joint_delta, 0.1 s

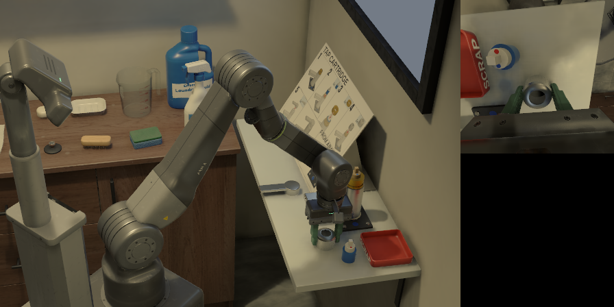R joints 23 48 86 0 46 -71, 506 -259 881, 0 0 -100, -75 66 0, 51. Torso joints 488. Base. Camera -775 -910 2183, 65 49 -59, 61 -79 1

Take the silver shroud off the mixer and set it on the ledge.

R501503496507501494518 B500500500
